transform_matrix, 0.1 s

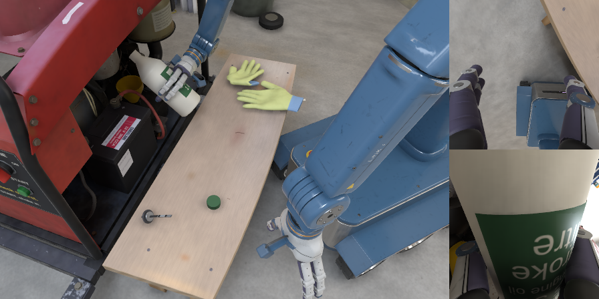R 614 -377 445, 83 50 -25, -19 67 72, 41, tips 0 -29 143, 12 29 144, -12 29 144. L 546 225 492, 0 0 -100, 0 -100 0, 126, tips 0 75 145, 12 -74 147, -12 -74 147. Camera 762 396 1134, -26 -57 -78, -91 42 -1
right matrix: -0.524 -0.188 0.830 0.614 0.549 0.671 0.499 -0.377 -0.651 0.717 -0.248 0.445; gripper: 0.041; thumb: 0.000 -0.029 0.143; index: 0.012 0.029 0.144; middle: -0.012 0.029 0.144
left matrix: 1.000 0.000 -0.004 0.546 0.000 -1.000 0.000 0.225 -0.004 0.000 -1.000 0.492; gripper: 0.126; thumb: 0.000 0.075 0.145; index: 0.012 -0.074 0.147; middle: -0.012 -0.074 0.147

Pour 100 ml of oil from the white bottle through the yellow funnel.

right matrix: -0.536 -0.178 0.825 0.616 0.550 0.668 0.501 -0.378 -0.641 0.722 -0.261 0.446; gripper: 0.026; thumb: 0.000 -0.006 0.135; index: 0.012 0.013 0.142; middle: -0.012 0.014 0.142
left matrix: 1.000 0.000 -0.001 0.546 0.000 -1.000 0.000 0.225 -0.001 0.000 -1.000 0.492
